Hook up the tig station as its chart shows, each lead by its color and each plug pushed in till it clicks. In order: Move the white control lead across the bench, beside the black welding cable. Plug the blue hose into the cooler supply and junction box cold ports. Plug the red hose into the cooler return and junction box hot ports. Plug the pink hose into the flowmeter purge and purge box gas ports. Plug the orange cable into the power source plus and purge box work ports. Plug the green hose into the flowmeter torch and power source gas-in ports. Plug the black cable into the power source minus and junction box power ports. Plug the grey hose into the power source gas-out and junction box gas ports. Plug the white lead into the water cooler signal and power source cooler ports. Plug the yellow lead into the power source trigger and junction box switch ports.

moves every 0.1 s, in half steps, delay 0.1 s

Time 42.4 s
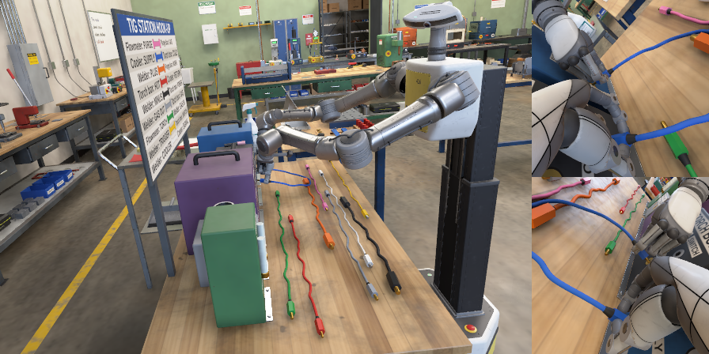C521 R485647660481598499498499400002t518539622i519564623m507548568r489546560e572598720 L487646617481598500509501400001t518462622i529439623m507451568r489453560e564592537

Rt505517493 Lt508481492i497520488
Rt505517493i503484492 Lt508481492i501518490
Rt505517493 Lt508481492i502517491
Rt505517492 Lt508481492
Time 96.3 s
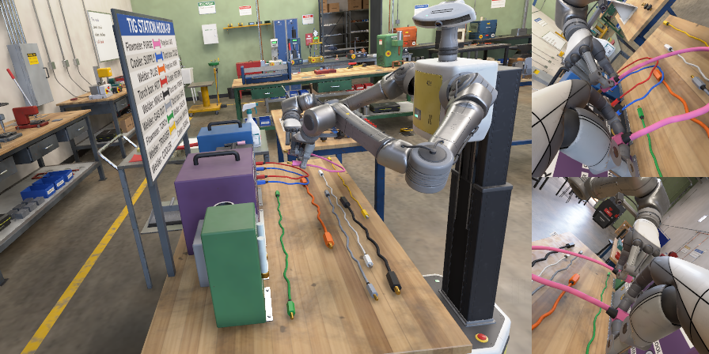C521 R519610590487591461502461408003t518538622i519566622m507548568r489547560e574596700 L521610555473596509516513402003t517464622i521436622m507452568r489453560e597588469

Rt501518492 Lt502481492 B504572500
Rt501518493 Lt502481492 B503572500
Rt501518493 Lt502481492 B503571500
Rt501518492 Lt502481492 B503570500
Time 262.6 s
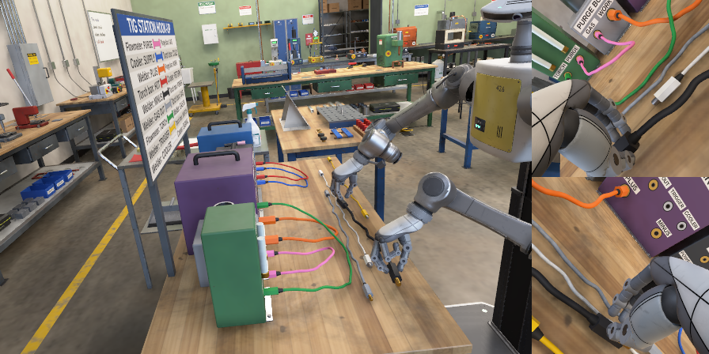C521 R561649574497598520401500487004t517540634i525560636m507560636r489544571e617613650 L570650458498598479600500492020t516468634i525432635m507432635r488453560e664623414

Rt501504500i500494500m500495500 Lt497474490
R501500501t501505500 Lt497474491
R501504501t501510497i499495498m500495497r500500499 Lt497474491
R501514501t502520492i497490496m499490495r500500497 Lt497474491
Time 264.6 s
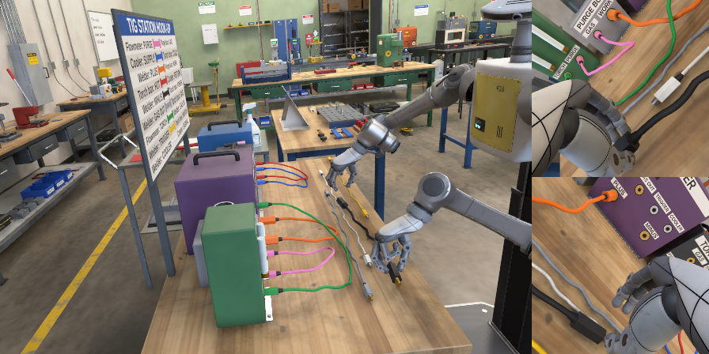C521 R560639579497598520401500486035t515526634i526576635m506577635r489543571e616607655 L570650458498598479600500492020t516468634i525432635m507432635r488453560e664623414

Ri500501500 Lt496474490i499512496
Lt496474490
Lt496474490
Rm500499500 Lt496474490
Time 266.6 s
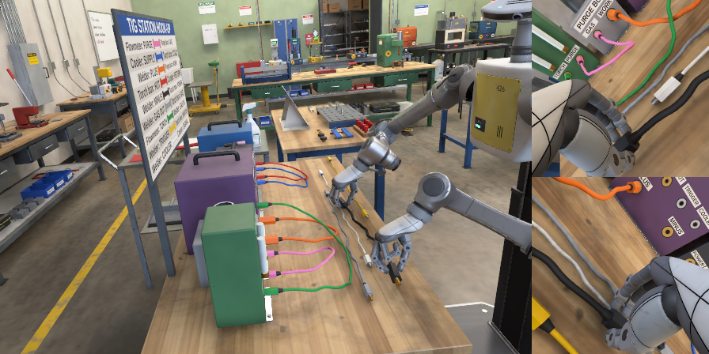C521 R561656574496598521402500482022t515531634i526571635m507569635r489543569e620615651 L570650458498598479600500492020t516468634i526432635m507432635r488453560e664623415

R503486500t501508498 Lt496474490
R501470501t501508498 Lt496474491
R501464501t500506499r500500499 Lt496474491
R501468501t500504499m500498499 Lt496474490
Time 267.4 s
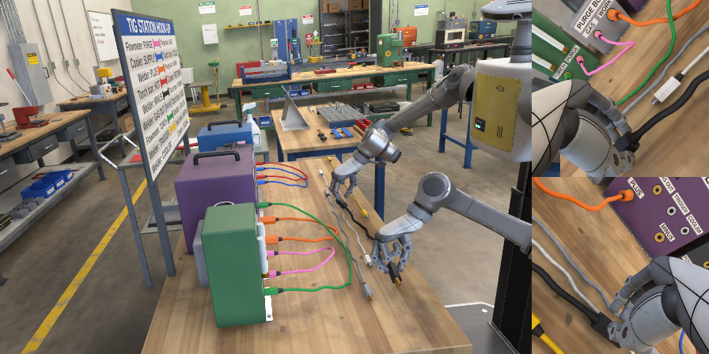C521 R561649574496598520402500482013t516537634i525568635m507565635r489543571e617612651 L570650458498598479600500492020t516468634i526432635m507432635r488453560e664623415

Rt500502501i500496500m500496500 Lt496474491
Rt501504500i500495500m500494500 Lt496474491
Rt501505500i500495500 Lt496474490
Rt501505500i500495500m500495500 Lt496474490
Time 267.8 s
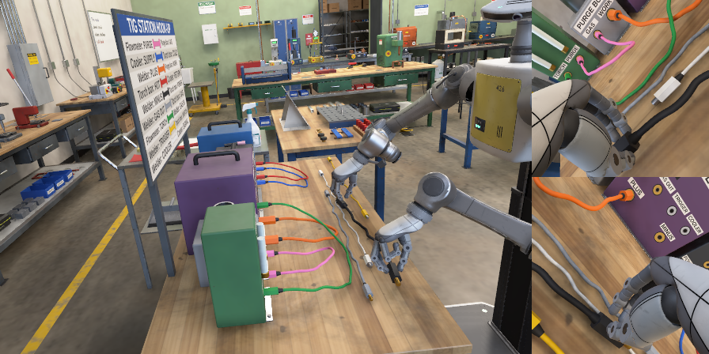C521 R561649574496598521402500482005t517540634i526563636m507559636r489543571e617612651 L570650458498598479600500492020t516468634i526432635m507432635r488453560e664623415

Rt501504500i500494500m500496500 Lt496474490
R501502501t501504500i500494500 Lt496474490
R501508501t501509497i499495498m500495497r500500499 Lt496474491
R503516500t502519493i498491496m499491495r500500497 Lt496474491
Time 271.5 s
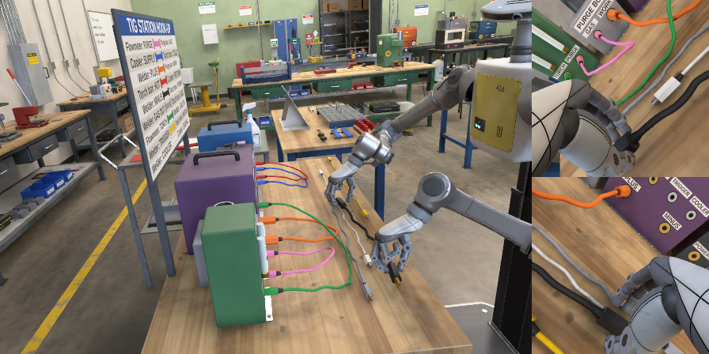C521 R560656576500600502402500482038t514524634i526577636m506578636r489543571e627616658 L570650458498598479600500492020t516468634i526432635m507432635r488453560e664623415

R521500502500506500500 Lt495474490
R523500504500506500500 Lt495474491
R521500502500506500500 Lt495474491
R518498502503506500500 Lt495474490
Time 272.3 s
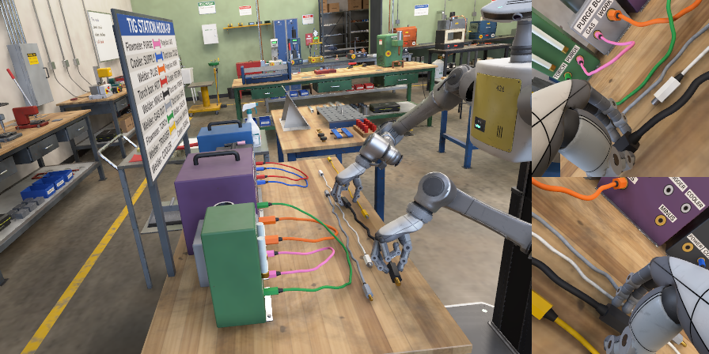C521 R565656576499600508401500490038t514524634i526578636m506578636r489543571e627618655 L570650458498598479600500492020t516468634i526432635m507432635r488453560e664623415

Lt495474491
Lt495474490
Lt495474490
R503498500501498501500 Lt495474490
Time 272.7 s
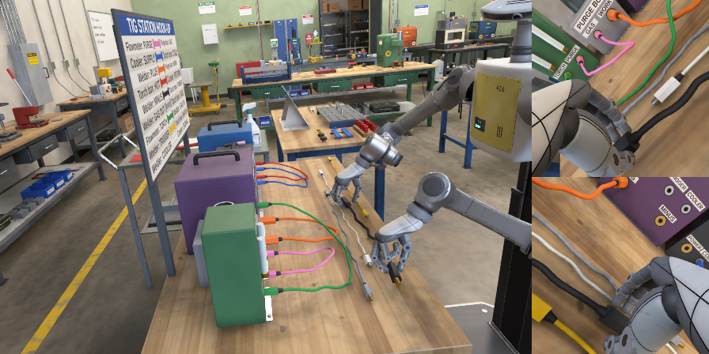C521 R565656576499600509401500490038t514524634i526578636m506578636r489543571e626618655 L570650458498598479600500492020t516468634i526432635m507432635r488453560e664623415

R503500497507496502500 Lt495474490
R503504494513496502500t500503500i500496500m500496500 Lt495474491
R502506490517496503500t501505500i500494500m500495500 Lt495474491
R500504492514496503500i500494500m500495500 Lt495474490
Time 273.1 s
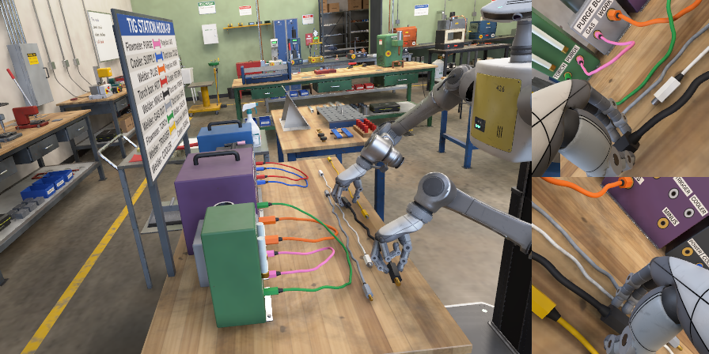C521 R565657575497599517401500487032t515526634i526574636m506575636r489543571e624618652 L570650458498598479600500492020t516468634i526432635m507432635r488453560e664623415

R502504496508498500500t501504500i500494500m500494500 Lt495474490
Rt501504500i500494500m500495500 Lt495474490
R501500501i500493499m500494499 Lt495474490
Ri500497499m500497499 Lt495474490
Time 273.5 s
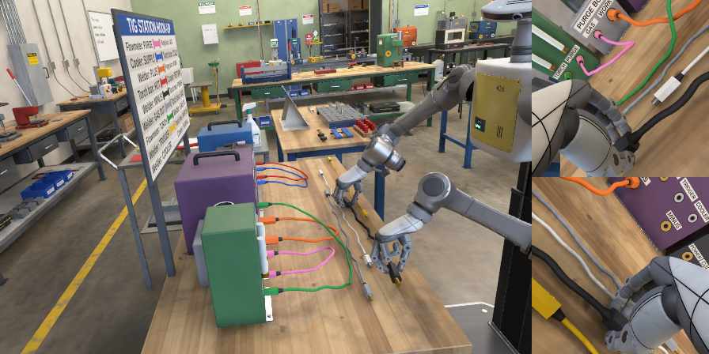C521 R564657574497598521401500486025t515529634i526569636m506570636r489543571e622618650 L570650458498598479600500492020t516468634i526432635m507432635r488453560e664623415

Rt501515496i499493498m500494497r500500498 Lt495474490
R501500501t503526491i498489496m500490495r500500497 Lt495474491
Rt503529489i498487495m500488494r500500497 Lt495474491
Rt503529490i498486495m499486495r500500497 Lt495474490
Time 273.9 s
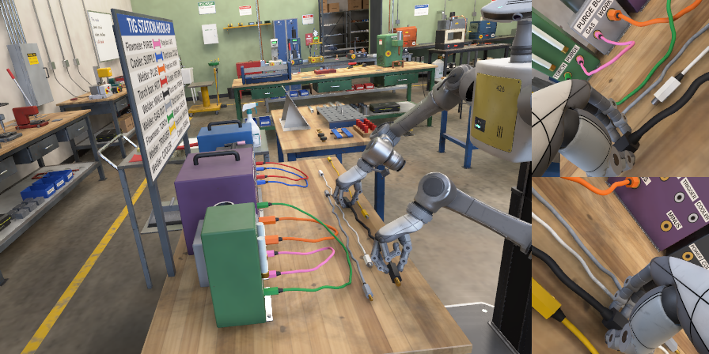C521 R564657574497598521401500486021t515531634i526567635m507569634r489543569e622618650 L570650458498598479600500492020t516468634i526432635m507432635r488453560e664623415

R501496501t503528490m499487495r500500497 Lt495474490
R501488501t503528490r500500497 Lt495474490
R501472501t502522493i498491497m500491497r500501497 Lt495474490
R503464500t502521494i498492498r500501497 Lt495474490
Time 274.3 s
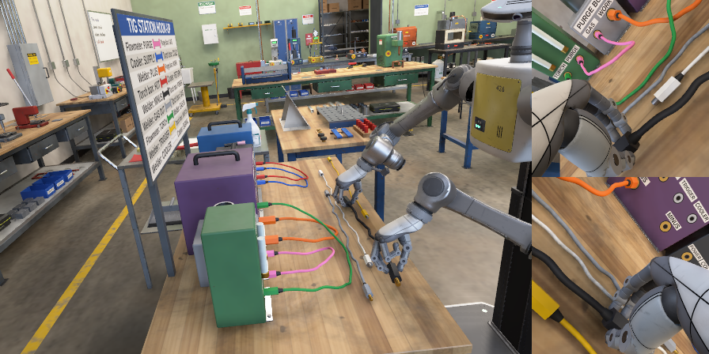C521 R564656574497598521401500486021t515530634i526566635m507568635r489543565e622618650 L570650458498598479600500492020t516468634i526432635m507432635r488453560e664623415

R503468500t502521494r500501497 Lt495474491
R501476501t502524492i498490497m499490496r500501497 Lt495474491m499512495
Rt503526491i498488496m499489496 Lt495474490
Rt503529489i498486495m499487495r500501499 Lt495474490
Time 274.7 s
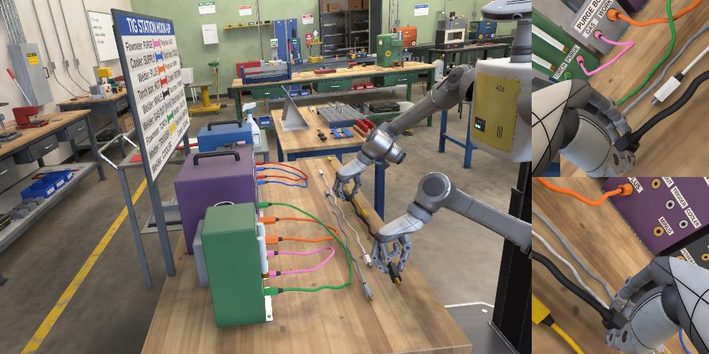C521 R564650574497598521401500486021t515531634i526567635m507568635r489545561e620616650 L570650458498598479600500492020t516468634i526432635m507432635r488453560e664623414

R503498500t503529490r500502499 Lt495474490
Rt503528490 Lt495474490
Rt503528490i498487496 Lt495474490
R500496500t503529489 L501496501t495474490
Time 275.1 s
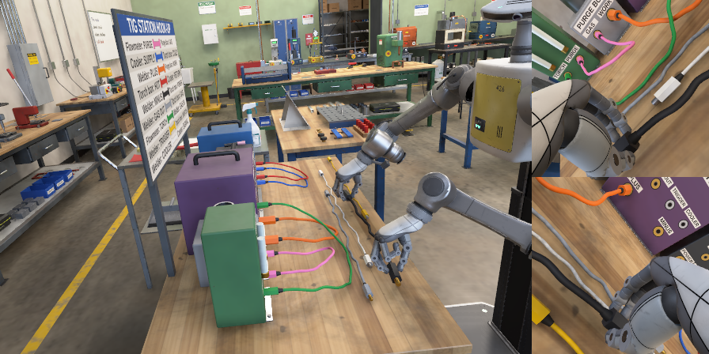C521 R564650574497598521401500486020t515531634i526566635m507568635r489547560e620616650 L570650458498598479600500492019t516468634i526432635m506432635r488453560e664623414

R496486498500498500500t503529489 L497486503500502500500t495474490
R493474496501494501500t503529489e483482499 L491474505500506500500t495474490
R486458491500490503500t503528489e474470502 L483458511499510501500t495474490
R478444488500484500500t503528490 L477444516499516501500t494474490
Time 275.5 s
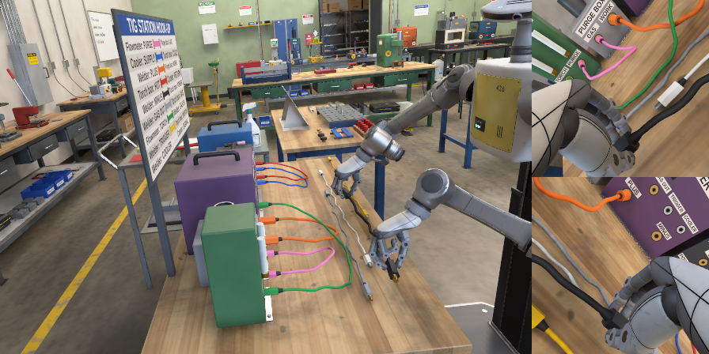C521 R563646574496598521401500483020t515531634i526567636m507568635r489547560e618614650 L569646458497598479599500489020t516468634i526432635m506432635r488453560e663622414

R472436485500478500500t503528490 L472434526500522500500t494474490
R472436485500474500500t503528490 L471434536500526500500t494474491m500512495
R476446487499470501500t503529489 L473446547500530503500t494474491
R482458490499466501500t503529489m499488495 L476458556500534503500t494474490
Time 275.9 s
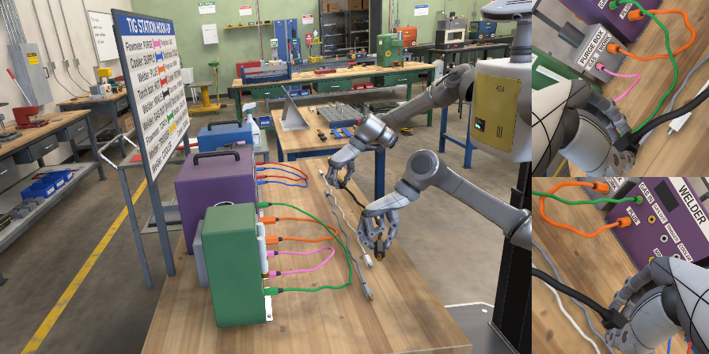C521 R556633570492598521406500466020t515531634i526566636m507568635r489547560e612606651 L562633465493598479596501472020t516468634i526433635m507432635r488453560e652615413

R486468491499464501500t503529489 L478468562499536501500t494474490
R485472492499464501500t503529489 L480472563499536501500t494474490
R485474492500464500500t503529489 L481474564500536503500t494474490
R483474491501462501500t503529489 L481474564500536503500t495474490
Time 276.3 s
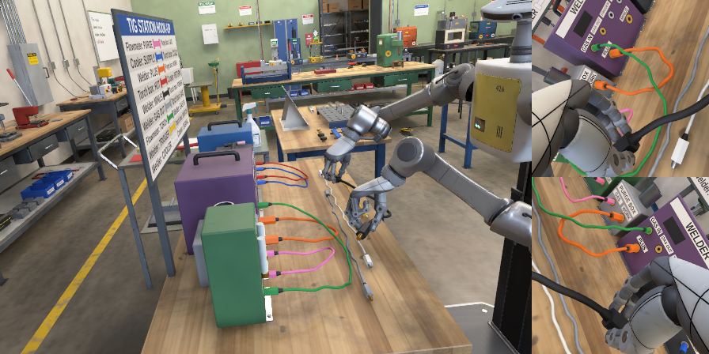C521 R552626568486597518421500439020t515531634i526566636m506568635r489547560e609596655 L556626480485597481583501444020t515468634i526433635m507432635r488453560e640610416

R483474491500462503500t503529489 L481474562500536503500t495474490
R486474491499464501500t503529489 L480474563501536501500t495474490
R486474491499464501500t503529489 L481476564500536500500t495474490
R485474492499464501500t503529489 L481474562499538501500t495474491
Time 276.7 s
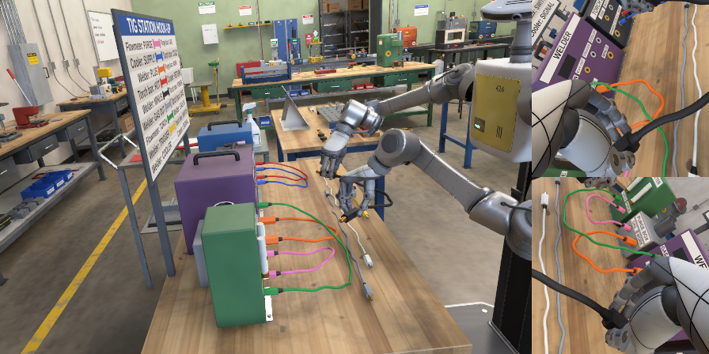C521 R548621565480597514441499419020t515531634i526566635m506568635r489547560e608589658 L551622494480597484565501424020t516468633i526433635m507432635r488453560e629605420

R485474492500464500500t503529489 L481474562500538503500t495474491
R485474492500464500500t503529489 L480474563500536503500t495474490
R485474490499464501500t503529489 L481474562500536503500t495473490i498511497
R485474490499464501500t503529489 L481474562501536501500t495473490
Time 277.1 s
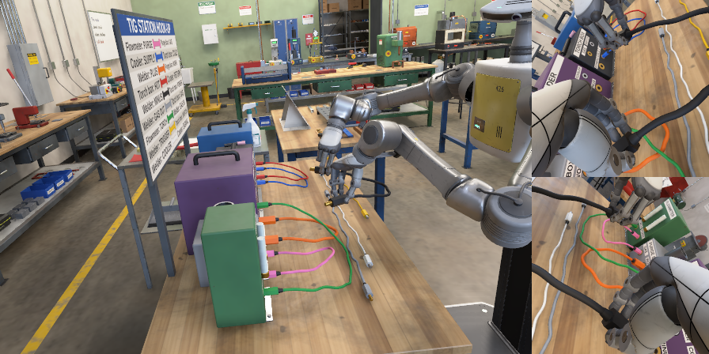C521 R544616563476597508466499406020t515531634i526566636m506568635r489547560e605581659 L546617508474596490540501409020t515468634i526433635m507432635r488453560e619599427

R485474492500464500500t503529489 L481472562500536500500t495474490
R485474492500464500500t503529489 L481474562499536501500t495474490
R486476491500466500500t503529489 L483476555500532503500t495474490
R489478491501472501500t503529489 L486478546500526503500t495474490
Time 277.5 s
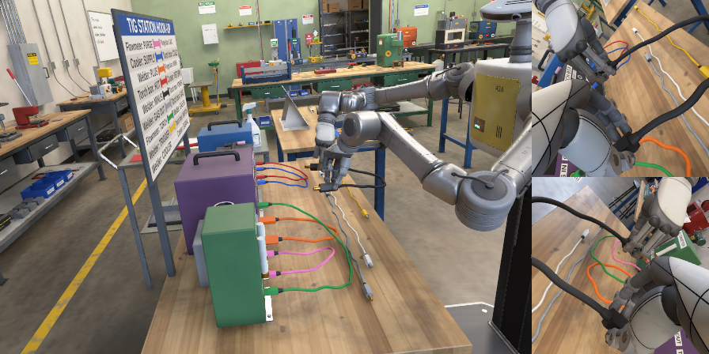C521 R540612561475597501493499400020t515531634i526566636m506568635r489547560e602575656 L541612521472596496515500401019t516468633i526433635m507432635r488453560e609593435

R493484496501480501500t502529489 L490484534501520501500t495474490
R497488497500488500500t502529489 L495488521501514501500t495474490
R500494497500494500500t502529489 L500492511t495474490
Rt502529489 Lt495474490
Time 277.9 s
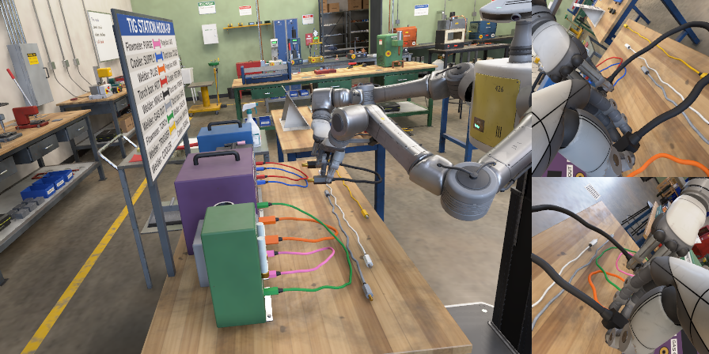C521 R538609560474597499504500400020t515531634i526566636m506568635r489547560e600573654 L539609527470596499504500400019t516468633i526433635m507432635r488453560e606590440

Rt502529489 Lt495474490
Rt502529489 Lt495474490
Rt502529489 Lt495474490
Rt502529489 Lt495474491
R503496497t502529489 L501498499t495474491
Rt502529489i497487495 Lt495474490
Rt502529489 L503498497t495474490
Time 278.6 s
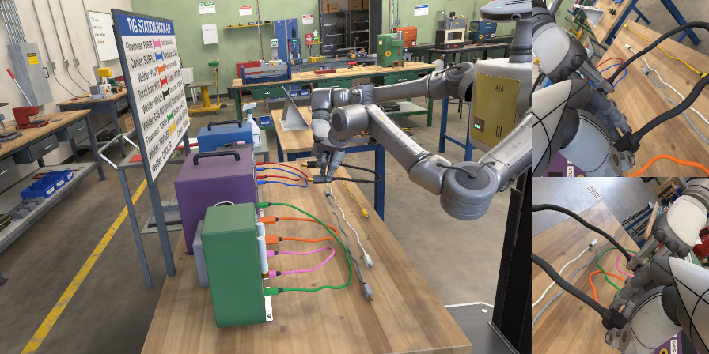C521 R538609560474597499504500400020t515531634i526566636m506568635r489547560e600573654 L539609527470596499504500400020t515468634i526433635m507432635r488453560e606591440

Rt502529489 Lt495474490
Rt502529490m500489496 Lt495474490
Rt502529490 Lt495474490
Rt502529490 Lt495474491 B501498500
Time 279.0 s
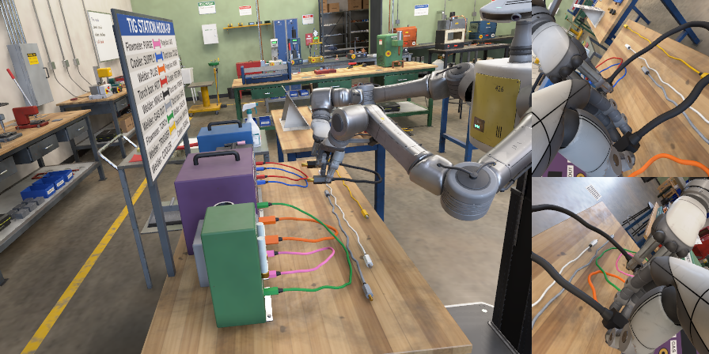C521 R538609560474597499504500400020t515531634i525566635m507568635r489547560e600573654 L539610526470596499504500400019t516468633i526433635m507432635r488453560e606591439

Rt502529489 Lt495474491 B505489500
Rt502529489 L501498501499500499500t495474490 B511477500
Rt502529489 Lt495474490 B518465501
Rt502529489 Lt495474490 B522456501
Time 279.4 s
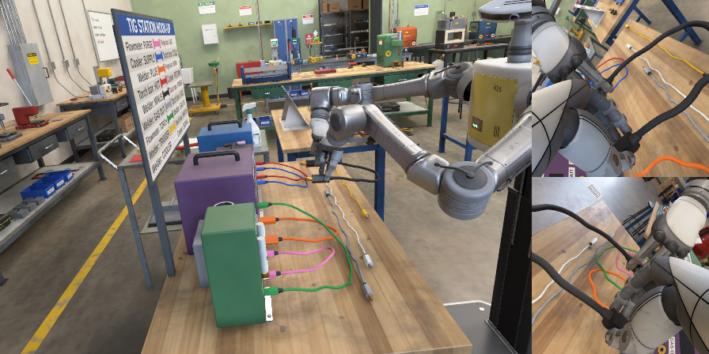C521 R535609565474596500504501400020t515531634i525566635m507568635r489547560e595573663 L536609531471596499504500400020t515468633i526433635m507432635r488453560e601590449

Rt502529489 Lt495474490 B525449500
R504498502t502529489 Lt495474491 B526446500
Rt502529489 Lt495474491 B526447501
Rt502529489 Lt496474491 B524452501
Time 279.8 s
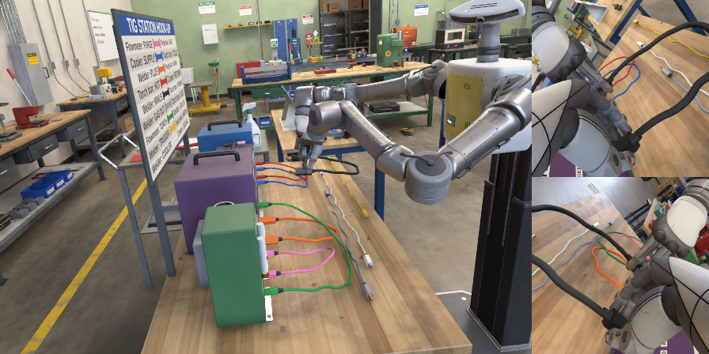C521 R522610588474597499504500400020t515531634i525566635m507568635r489547560e583573685 L524610554471596498504500400020t515468634i526433635m507432635r488453560e589590470

Rt502529489 Lt496474490 B520460500
Rt502529489 Lt496474490 B515470500
Rt501529489 Lt496474490 B509482500
Rt501529489 L507496493501500501500t496474490
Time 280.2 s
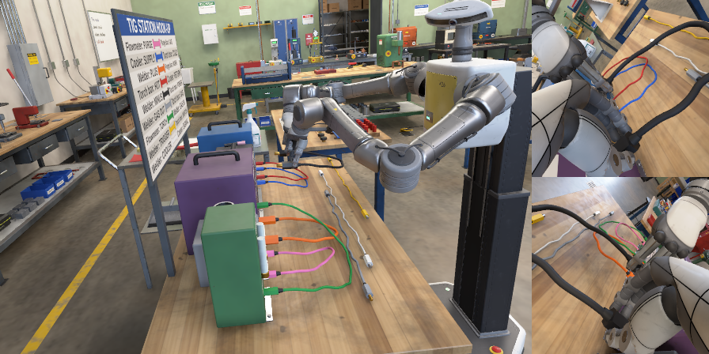C521 R514610603474597499504500400020t515531634i525566635m507568635r489547560e576573696 L515610569471596498504499400020t515468634i526433635m507432635r488453560e582590481

Rt501529489 Lt496474491
Rt501529489 Lt496474491
Rt501529489 Lt496474491
Rt501529489 Lt496474490
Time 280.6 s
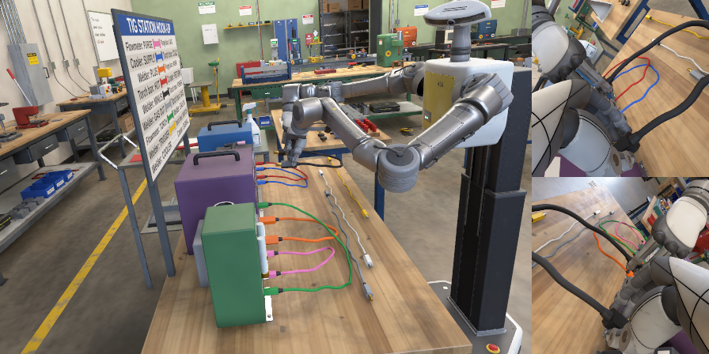C521 R514609602474596499504500400020t515531634i525566635m507568635r489547560e575573698 L516609569471596499504500400020t515468634i526433635m507432635r488453560e582590483

Rt501529489 Lt496474490
Rt501529489 Lt496474490
Rt501529489 Lt496474491
Rt501529489 Lt496474491
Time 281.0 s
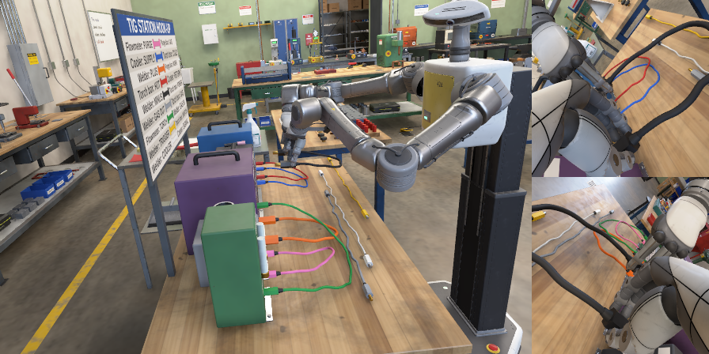C521 R513610604474597499504500400020t515531634i525566635m507568635r489547560e575573698 L515610570471596499504500400019t516468633i526433635m507432635r488453560e581590483

Rt501529489i499488496 Lt496474491
Rt501529489 Lt496474490
R500502500t501529489 L500502500t496474490
R499512499t501529489 L497510500t496474490
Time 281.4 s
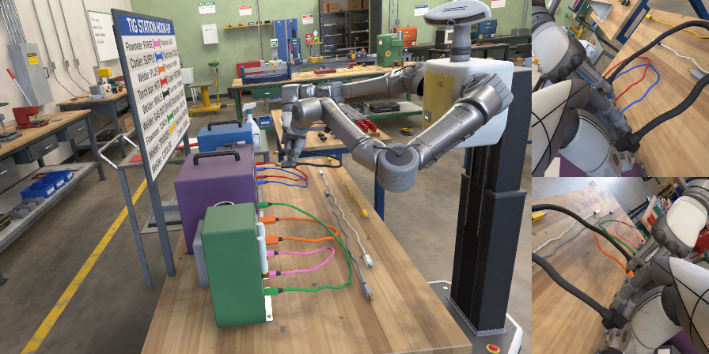C521 R514609603474597499504500400020t515531634i526566635m507568635r489547560e575573698 L515610570471596499504500400020t515468634i526433635m507432635r488453560e581590483

R493526496t501529489 L494524500t496474491
R486542494t501529489 L487540501t496474491i497512496
R479558492t501529489 L480554499t496474491
R475570491t501529489 L475566499t496474490
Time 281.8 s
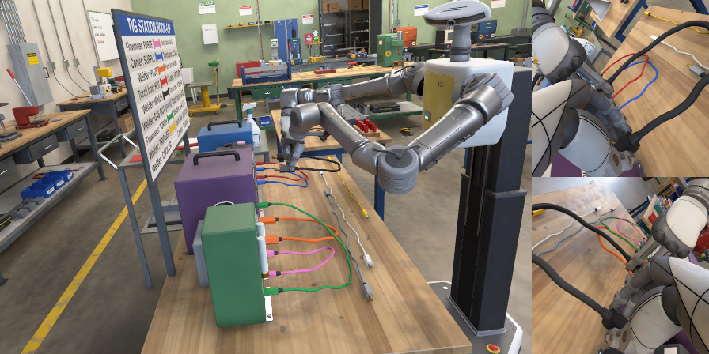C521 R511615603474597499504500400020t515531634i526566635m507568635r489547560e575576696 L513615570471596499504500400020t515468634i526433635m507432635r488453560e582593484

R473572492500500500500t501529489 L475570499t496474490
R475570494t501529489 L477566499t496474490
R478560494t501529489 L480558499t496474490
R482550495t501529489 L482552498t496474491
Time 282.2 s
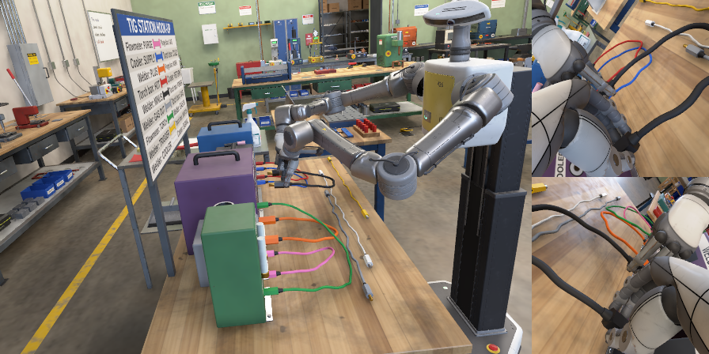C521 R504633601475597499504500400020t515531634i526566635m507568635r489547560e574586689 L506632570471596499504500400020t515468634i525433635m507432635r488453560e583600489

R486542497t501529489 L483542499t496474491
R487534498t501529489 L487532501t496474491
R489524500t501529489 L492522500t496474490
R494514500t501529489 L496514498t496473490m499511495
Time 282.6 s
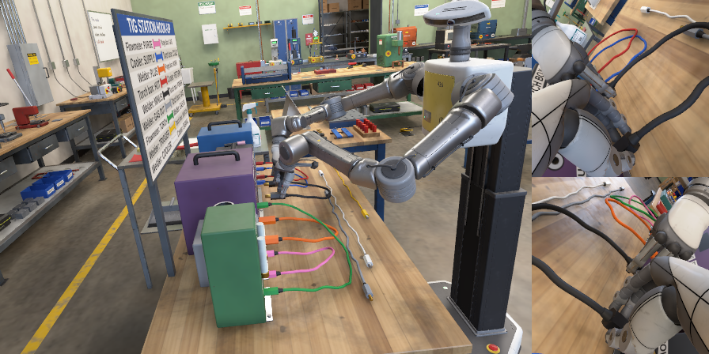C521 R500642601475597499504500400020t515531634i526566635m507568635r489547560e573589686 L502641570471596499504500400020t515469634i525433635m507432635r488453560e583602492

R499506499t501529489 L499508499t496473490
Rt501529489 Lt496474490
R503498500t501529489 Lt496474491
Rt501529489 Lt496474491
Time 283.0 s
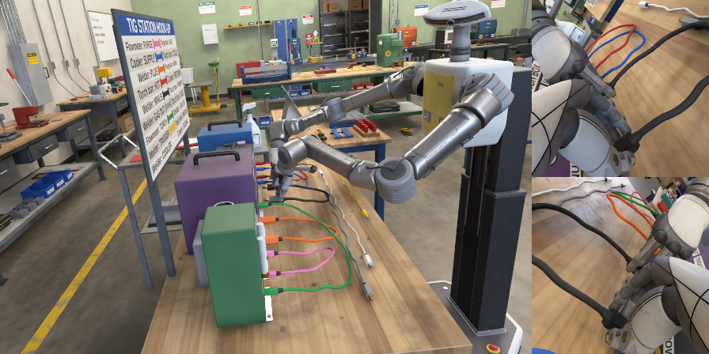C521 R500644600475597499504500400020t515531634i526566635m507568635r489547560e573590685 L502643570471596499504500400020t515469634i525433635m507432635r488453560e583603492

Rt501529489 Lt496474491
Rt501529489 Lt496474491
Rt501529489 Lt496473491
Rt501529489 L501496501t496473491i499511496
Rt501529489 Lt496473490
Rt501529489 Lt496473490
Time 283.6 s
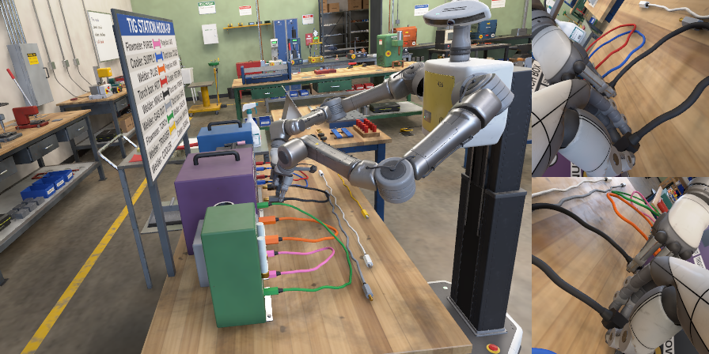C521 R500644601475597499504500400020t515531634i526566635m507568635r489547560e573590685 L501643570471596499504500400019t515469634i526433635m507432634r488453560e583603492

Rt501529489 Lt496473490
Rt501529489 Lt496473490
Rt501529489 Lt496473490
R497496497500500497500t501529489 L499498501500498497500t496473490
R490496498500502494500t501529489 L490498501502496496500t496473490
R484496498500502494500t501529489 L483498502502494493500t496473490
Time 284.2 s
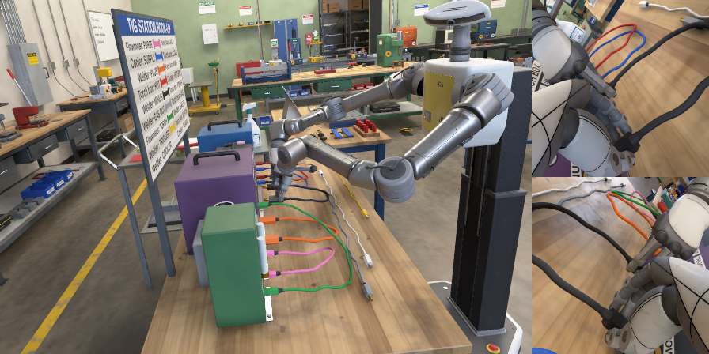C521 R499644600475597499504500400020t515531634i526566635m507568635r489547560e573590685 L501643570472596498505500400019t515469634i526433635m507432634r488453560e583603493

R482498498499502496500t501529489 L482498501502494493500t496473490
R486498497t501529489 L484498501502496496500t496473490
R489496500t501529489 L489496500t496473490
R490494498t501529489 L492494500t496473490
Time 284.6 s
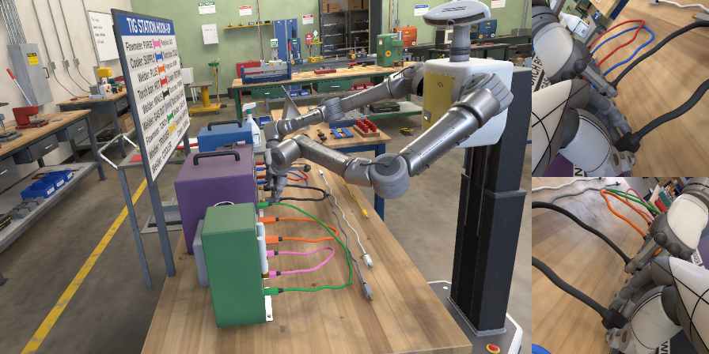C521 R495644600479598499503499400020t515531634i526566635m507568635r489547560e571589681 L497644570476597499508501400019t515469634i526433635m507432634r488453560e580601496

R492496497t501530489 L490496498t496473490
R493496498t501530489 L493496498t496473490m499511496
R494496500t501530488 L496496498t496473490
Rt501530489 Lt496473490
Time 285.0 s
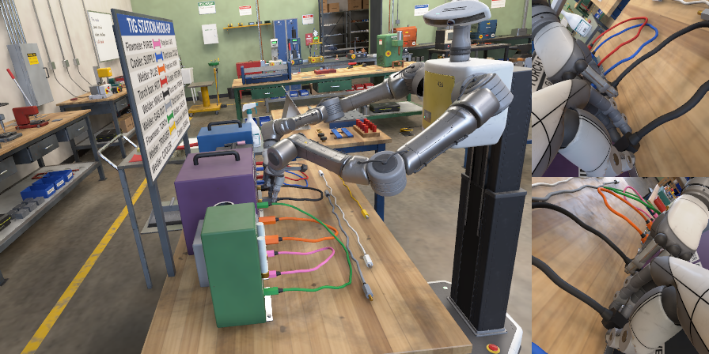C521 R493644600479598499503499400020t515531634i526566635m507568635r489547560e570589679 L494643570476597499508501400019t515469634i526433635m507432635r488453560e579600498

Rt501529489 L500498500t496473490
Rt501529489 L500498500t496473490
Rt501529489 Lt496473490
Rt501530489 Lt496473490
Rt502530489 Lt496473490
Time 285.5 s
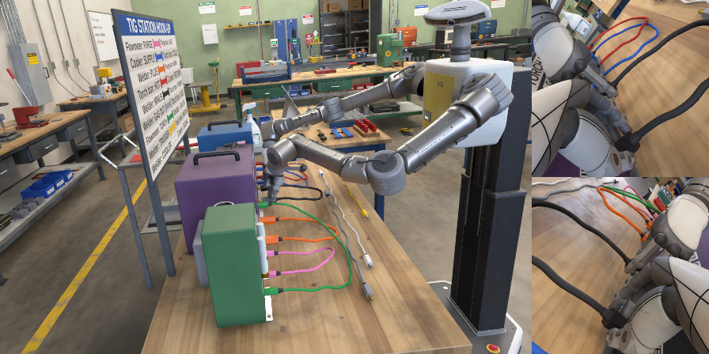C521 R492644600479598499503499400020t515531634i526566635m507568635r489547560e569588678 L494643570476597499508501400019t515468634i527433635m507432635r488453560e579599498

Rt502535485i497486495m499486494 Lt497468487i497514495m499514494
R497498500t505546476i496479492m499480491 L497498500t501456478i496520492m499520490r500501500
R493498498t505547474i496478491m499479490 L494500500500500503500t501455477i496521491m498521490
R490498498501498501500t506548474i496476490m498477490 L492500500t502454476i496524490m497523489
R487498498t506548474 L487500498500500503500t501454476
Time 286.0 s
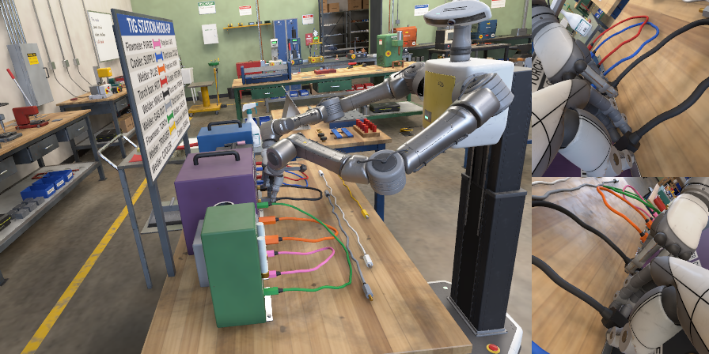C521 R491644600479598499503500400019t516532634i527566635m509568635r489547560e569588677 L493643570475597499508501400018t516468634i528433635m502434634r488454560e579599499

R486498497500500503500t506548474m497476489 L486500497t502454476
R487498495t506549473 L487498498t502453475i492521491m506522488
R487496495t506549473i493478491 L486496500t501453475
R483496494t506549473 L483498499t501453475i492523490m501521489
